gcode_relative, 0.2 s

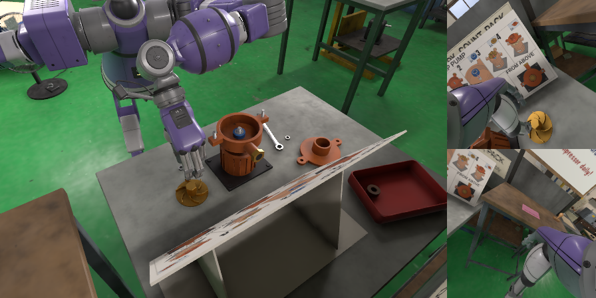R 420 -434 217, 0 0 -100, 100 0 0, 96, tips 15 -12 123, 21 106 124, 4 106 125, -13 107 122. L 562 24 103, 0 0 -100, -98 -21 0, 36, tips 15 -21 124, 24 -72 125, 6 -73 125, -10 -40 66. Base. Camera 959 -34 550, -66 24 -71, 36 93 -2

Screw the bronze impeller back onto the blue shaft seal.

T2 G91 G1 X0.3 Y-0.5 Z-24.2 A0.0 B0.0 C0.0 S36.9
